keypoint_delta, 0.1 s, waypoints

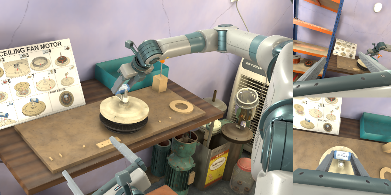R -26 749 1413, -35 83 44, 78 0 63, 61. L -74 613 774, -54 8 84, 74 -43 51, 128. Base. Camera 920, 5 48 87, 100 -10 0

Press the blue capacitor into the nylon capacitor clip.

R500520500510500508490500492 L500500500500500499500500499
